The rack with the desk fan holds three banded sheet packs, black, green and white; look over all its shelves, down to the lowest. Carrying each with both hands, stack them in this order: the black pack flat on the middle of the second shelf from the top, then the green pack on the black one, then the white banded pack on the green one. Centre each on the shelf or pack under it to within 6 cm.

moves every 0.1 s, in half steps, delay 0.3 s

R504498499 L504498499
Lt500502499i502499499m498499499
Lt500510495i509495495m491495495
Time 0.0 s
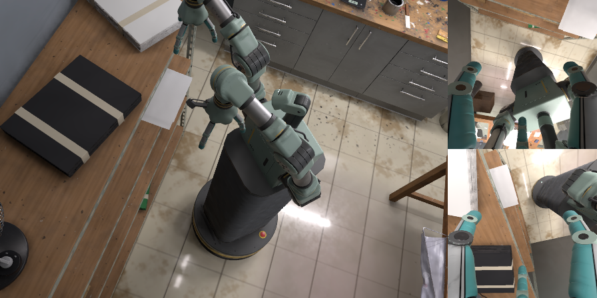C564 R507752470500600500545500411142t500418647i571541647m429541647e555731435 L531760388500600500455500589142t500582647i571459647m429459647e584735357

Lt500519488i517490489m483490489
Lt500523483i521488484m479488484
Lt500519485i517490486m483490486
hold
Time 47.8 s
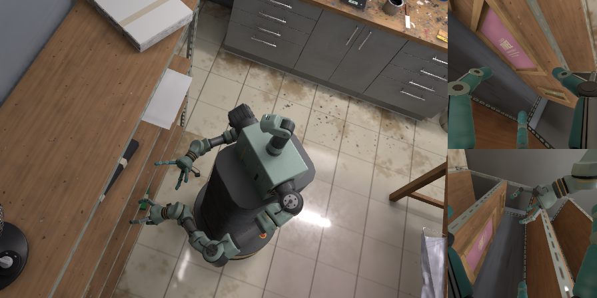C564 R498963416443498418478404518142t500391627i595555629m405555629e596946487 L465963369422563506557574465111t500563647i555468647m445468646e549897314

R502552499e498556501 L502550499e498554501
R502550499e498556501 L502550499e498554501
R502554499e497556499 L502554499e501556502
R502554499e497556499 L502554499e501556502
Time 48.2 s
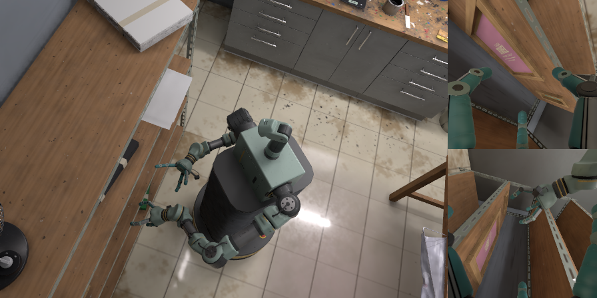C564 R498972416443498418478404518142t500391627i595555629m405555629e596955487 L465971368422563506557574465111t500563647i555468647m445468646e549905314

R502552499e497556499 L502552499e501556502
R502550499e498556501 L502550499e498554501
R502552499e498556501 L502552499e498556501
R503554501e498558501 L502554499e498556501
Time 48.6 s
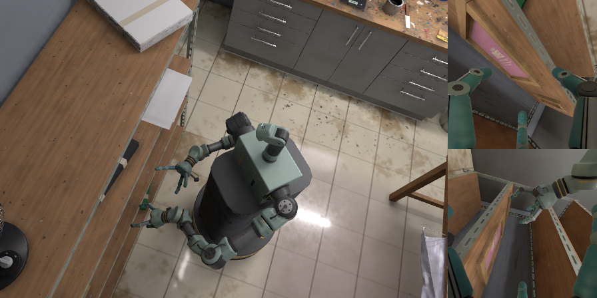C564 R498981416443498418479404518142t500391627i595555629m405555629e596964487 L465980368422563506557574465111t500563647i555468647m445468646e549914314

R503556501e498558501 L502556499e499558503
R502556499e497558499 L502554499e499558503
R502554499e497558499 L503552501e501558502
R502554499e497558499 L503554501e501558502
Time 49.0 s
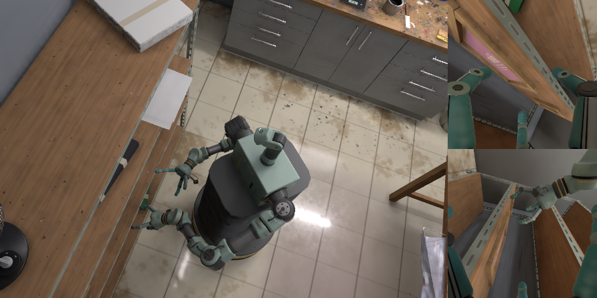C564 R499990416443498418478404518142t500391627i595555629m405555629e596973487 L465989368422563506557574465111t500563647i555468647m445468646e549923314

R502556499e497558499 L502556499e501558502
R500556500e497558499 L502556499e499558503
R500554500e498558501 L502552499e498556501
R502554499e498558501 L502554499e498558501
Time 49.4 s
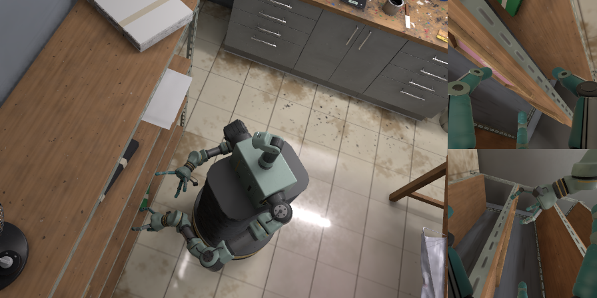C564 R499999416443498418478404518142t500391627i595555629m405555629e596982487 L465998369422563506557574465111t500563647i555468647m445468646e549932314

R502554499e498558501 L502552499e498558501
R502552499e498558501 L502552499e498556501
R502548499e499558503 L502548499e498554501
R503542501e500556506 L502542499e497548499
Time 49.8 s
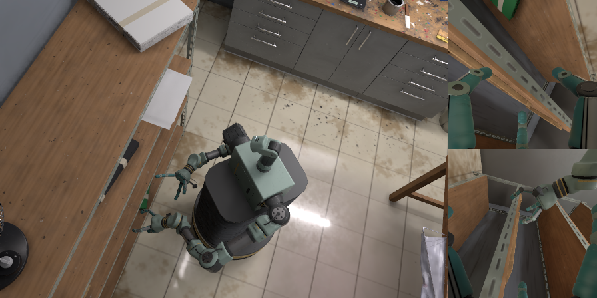C564 R499999416443498418478404518142t500391627i595555629m405555629e596991487 L465999368422563506557574465111t500563647i555468647m445468646e549941314

R503534501e500546504 L502534499e497540499
R502526499e499534503 L503526501e498530501
R500516500e498520501 L501516502
Re497510499
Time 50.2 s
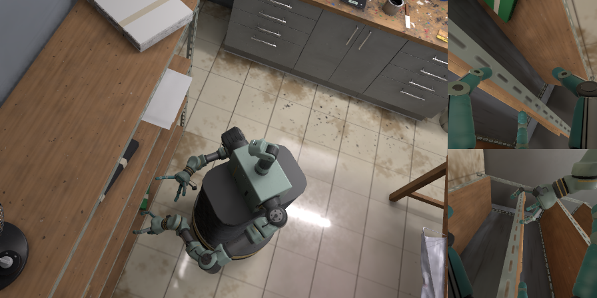C564 R499999416443498418479404518142t500391627i595555629m405555629e596999488 L465999368422563506557574465111t500563647i555468647m445468646e549949314

L500504500
L502500499
R502500499
hold
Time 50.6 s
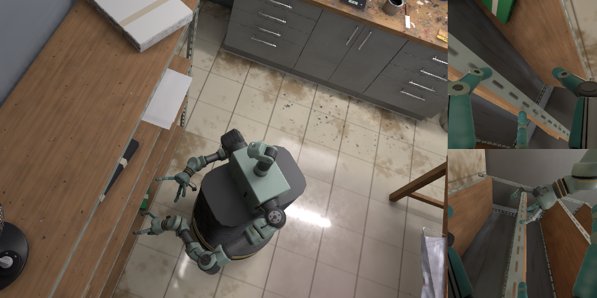C564 R499999416443498418478404518142t500391627i595555629m405555629e596999488 L465999369422563506557574465111t500563647i555468647m445468646e549951314

hold
R502502499 L502502499
R502512499e498514501 L502512499e501516502
R502528499e498532501 L502528499e501532502
R502548499e497548499 L502548499e501550502
R500560500e499556496 L502560499e501562504
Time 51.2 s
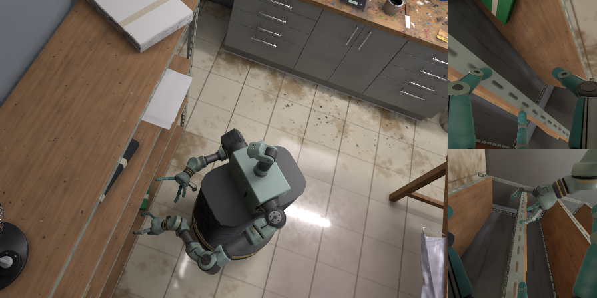C564 R499999416443498418479404518142t500391627i595555629m405555629e596999488 L465999368422563506557574465111t500563647i555468647m445468646e549952314

R500560500e499558496 L500562500e501562504
R500558500e499558496 L501558502e499560503
R502548499e499556503 L500546500e498552501
R502532499e500544506 L502530499e497538497
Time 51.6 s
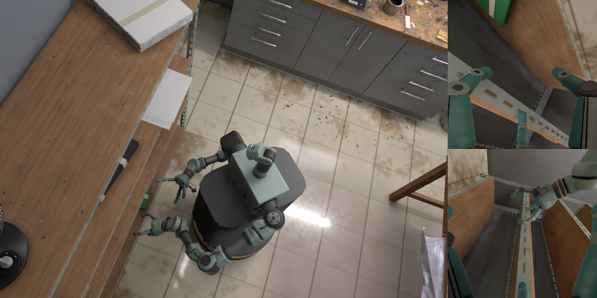C564 R499999416443498418478404518142t500391627i595555629m405555629e596999487 L465999368422563506557574465111t500563647i555468647m445468646e549960314

hold
hold
hold
hold
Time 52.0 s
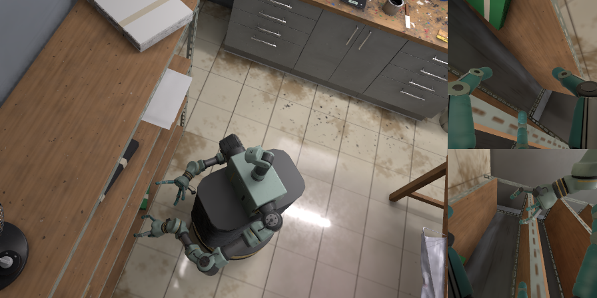C564 R499999416443498418479404518142t500391627i595555629m405555629e596999488 L465999368422563506557574465111t500563647i555468647m445468646e549967314

R489510511499506492500 L497502499501500502500
R474524521499512481500 L494506500503500503500
R454544537501522468500 L487512501507498506500
R438558551499530458500 L483516500509498507500
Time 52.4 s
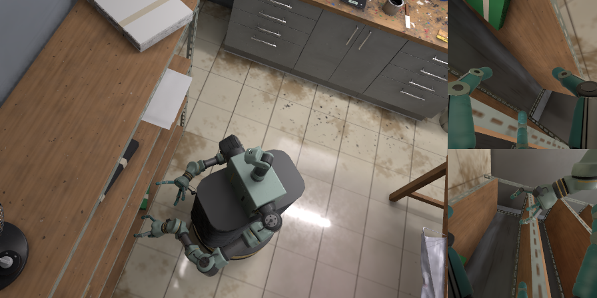C564 R498999417443498418478404518142t500391627i595555629m405555629e596999488 L465999368422563506557574465111t500563647i555468647m445468646e549967314

R426570571497538448500 L480522499511498507500
R419576586496546444500 L478524498511498507500
R418578593496552444500 L480528497511500507500
R420576594495556446500e377450615 L481530496511500507500
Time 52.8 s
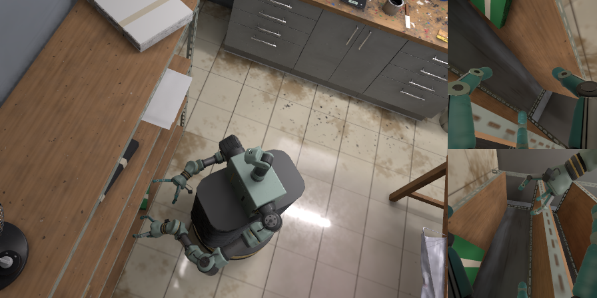C564 R489999424433510427461411523142t500391627i595555629m405555629e592999491 L462999368420560508555577469111t500563647i555468647m445468646e550971315

R420584582495558448500e347446603 L483534496513500506500
R421604568501558442500e332454566 L485536495512502504500
R431622539518544440500e319462526 L485536495511504500500
R447630507534526442500e319470490 L487530494508504499500
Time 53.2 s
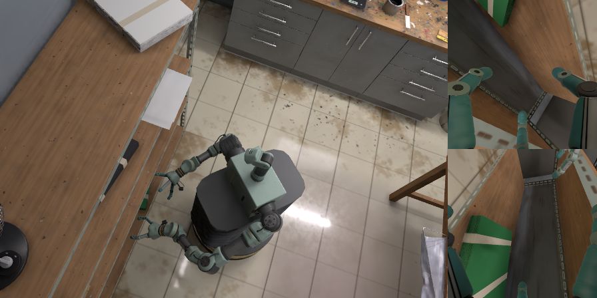C564 R476999438421529446446426540142t500391627i595555629m405555629e576999506 L459999368419557512553581474111t500563647i555468647m445468646e552976317

R467620491548504447500e327468472 L490522495506504498500
R483606494557488453500e341466464 L492512497503504497500
R491584516562478459500 L493506498501504497500
R492568541561476464500 L491500499501504497500
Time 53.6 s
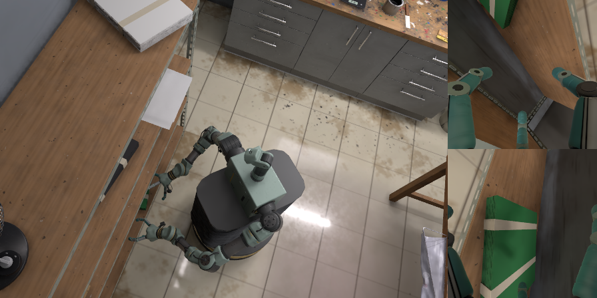C564 R466999441426558466433440543142t500391627i595555629m405555629e549999508 L456999368419556516553582477111t500563647i555468647m445468646e552979320

R491550566559480469500 L493498498501504497500
R487534580554484473500 L494498500
R489520577545488478500 L496498500501502497500
R490510568535490485500 L498498501502502499500
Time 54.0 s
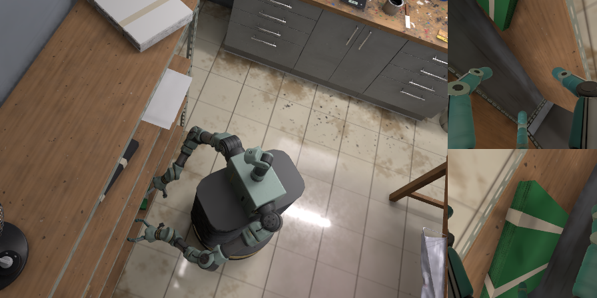C564 R465999446443580482418445516142t500391627i595555629m405555629e530999504 L455999368420558518553581477111t500563647i555468647m445468646e551978321

R494504545522494490500
R497500525513498495500
hold
hold
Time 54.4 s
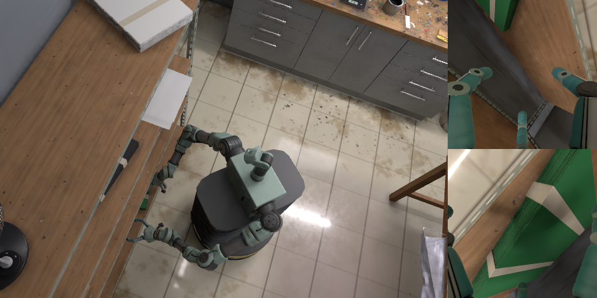C564 R464999458452588497412452499142t500391627i595555629m405555629e524997504 L454999368421558520554581477111t500563647i555468647m445468646e550977321

hold
hold
hold
hold
hold
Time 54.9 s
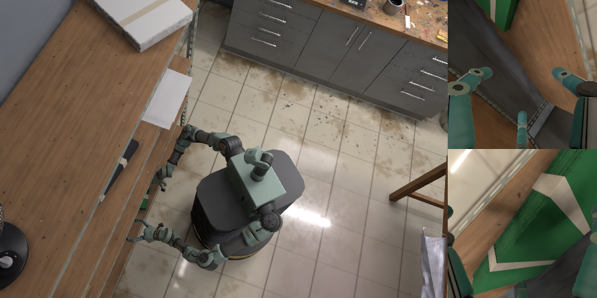C564 R463999459453588499412453498142t500391627i595555629m405555629e523997504 L454999368421558520554581477111t500563647i555468647m445468646e550978321

R500496500
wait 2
R489510498500494500500
R478526498500490500500
R473542495
R477550496
R488556492
R496554491e498530445
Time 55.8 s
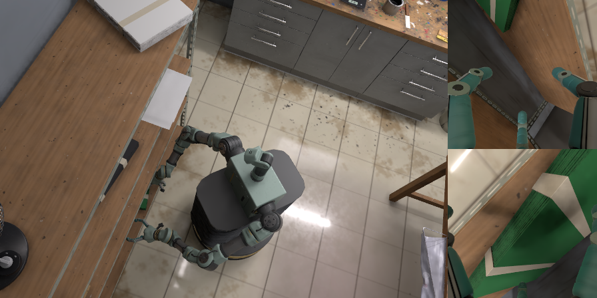C564 R461999459453588497412453495142t500391627i595555629m405555629e522998501 L454999368421558520554581477111t500563647i555468647m445468646e550978321

R504546481
R511540472500502500500
R514534458501504497500m502497503
R520526445500506496500i499496502m504495504
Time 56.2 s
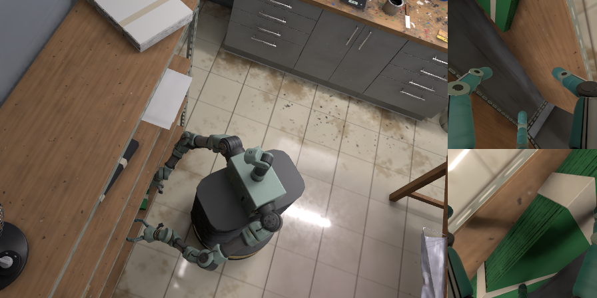C564 R459999458452588497413452495142t500391627i596558627m402558626e522999493 L454999368421558520554581477111t500563647i555468647m445468646e550978321

R522520434502506493500i499495503m505494506
R525516431502508493500i499494503m506492507
R527516425501508491500i499493504m507491508
R528516423501506491500i499491504m507491508
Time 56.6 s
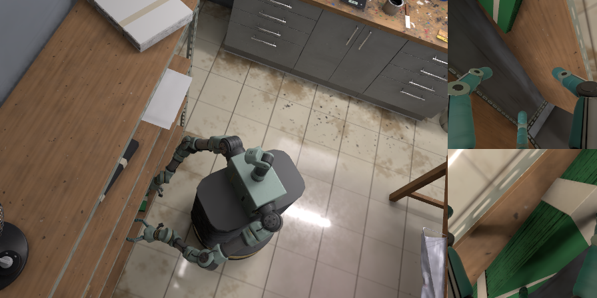C564 R459999452450586498414449498142t500391627i595561627m401560624e523999488 L454999368421558520554581477111t500563647i555468647m445468646e550978321

R528516421501506491500i500490504m508490509
R530518420501506491500m509489509 L500498500
R527518425503506490500i501489503m510489510e497516430
R528518421500506489500m511489510
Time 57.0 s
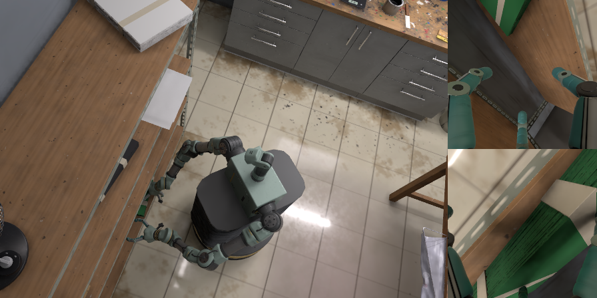C564 R461999443449586500414449502142t500391627i594561628m401558624e525999482 L454999368421558520554581477111t500563647i555468647m445468646e550978321

R528518423500506489500i501488503m511489509
R528520423500506489500i502488503m511489510 L500500500
R528520423500506489500i503488503m512488510
R530522420500506489500i503487502
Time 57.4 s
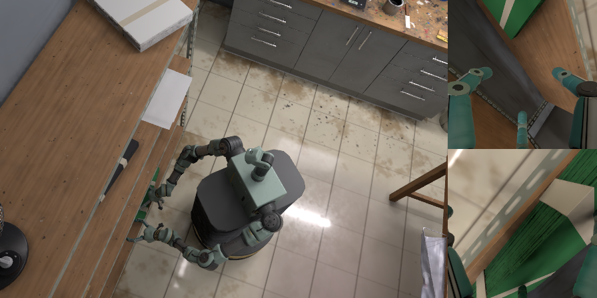C564 R462999433449586503414449505142t500391627i594558628m402557626e525999475 L454999368421558520554581477111t500563647i555468647m445468646e550978321

R529520418499506487500i503487502
R530520420499506487500i502487503
R531522424499506487500i502487503
R533522423499506487500
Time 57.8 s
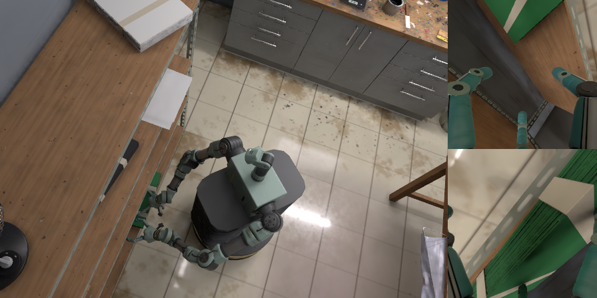C564 R463999424449586505415448510142t500391627i595556628m403556627e526999466 L454999367421558520554581477111t500563647i555468647m445468646e550978321

R537522424499506487500
R544522423499506487500m510488509
R550522428499506487500i502487503m510487509
R556522434499506487500e516502434
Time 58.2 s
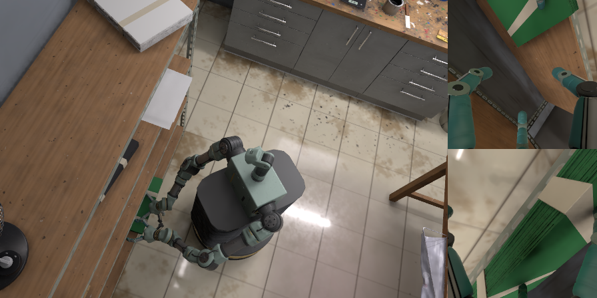C564 R465999415449586508415448514142t500391627i596556628m404557627e527999457 L454999368421558520554581477111t500563647i555468647m445468646e550978321

R564518448e518506457
R567512464498504490500i501486504m509485509
R558496478498502490500i500486504
R544476487m507484508
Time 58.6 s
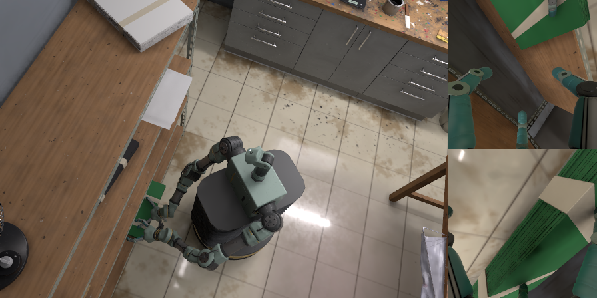C564 R469999406450586510416449517142t500391627i597556627m405558628e529999449 L454999367421558520554581477111t500563647i555468647m445468646e550978321

R538458492i498488504
R538446494i497493504m503487505
R535442495i498498502m500492502 L502496499
R528446500i498509499m497501499e511504530 L503496501
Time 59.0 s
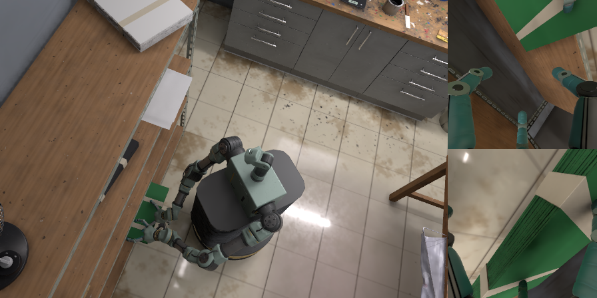C564 R476999403452587510415451518142t500391627i598545630m410550633e532999452 L454999367421558520554581477111t500563647i555468647m445468646e550978321

R520462501i499512497m494510494e505502519
R511478500i501509497m494512494 L502498499
Ri501506498m496509495
hold
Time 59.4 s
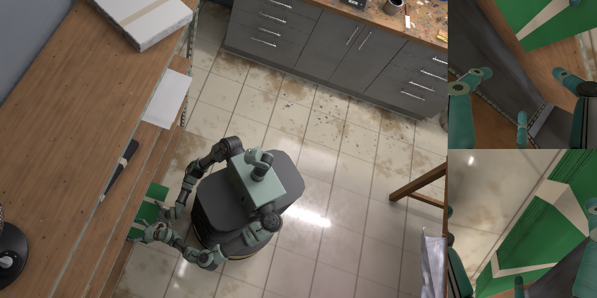C564 R481999403454588510414453518142t500391627i595549631m409546634e534999457 L454999368421558520554581477111t500563647i555468647m445468646e550978321

hold
Rm500501499 L502496499
R500498500497500499500t500504504i495498504m504498503 L501496502499500498500
R496498506490500497500t500512510i488493508m511494508 L501498504500502494500
R490494512477502496500t500512510m511493509 L501498508498506488500
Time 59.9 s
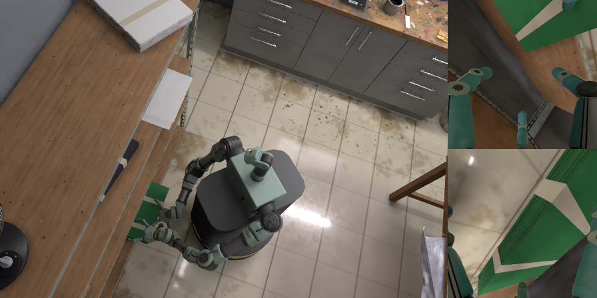C564 R482999402454588510414453519142t500391627i596555629m405555629e535999457 L454999368421558520554581477111t500563647i555468647m445468646e550978321

R479482523462504495500t500513510i492495506m511494508 L502498510495508482500
R465466532448506498500t500512509i492496506m508495506 L502496512494510479500
R447438541439506508500t500512508i489494508m511494508 L503494507493508475500
R435414548435508520500t500511507i488493509m511494508 L501494502491504476500
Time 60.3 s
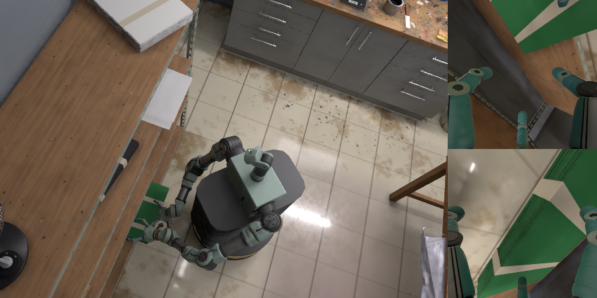C564 R480999404456590501413457524142t500403637i585549637m415548637e534999463 L454999368425562521557578475111t500563647i555468647m445468646e547973322

R430396559434514534500t500510504i489493506m511494506e515466635 L502500493490496478500
R433386572437522543500t500509502i489494504m512493503 L505510492487490482500e468466546
R444384590442526550500t500507500i489494501m512493501 L510520492484482485500e484502538
R460390607450530553500i489494500m510494500 L513530495481476490500e496530536
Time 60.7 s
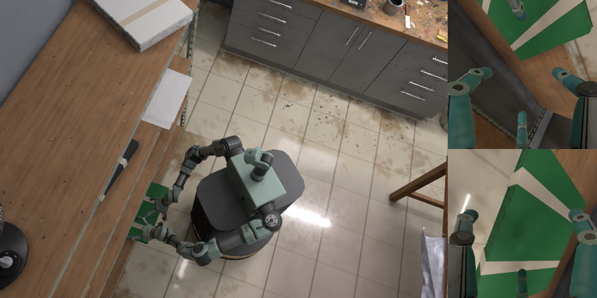C564 R471999410448581475418461542142t500417646i574542645m427542646e533999484 L454999369434572520566569469111t500563647i555468647m445468646e540962328

R481400625460530554500t500503500i490494500m510495500 L514532497479472495500e506550534
R501414639469530553500t500506500i496498500m504498500 L515532501479470501500
R524430647480526548500t500510500i496498500m504498500 L511526502481468507500
R542444651491520544500t500510500i497498500 L507518506482468515500
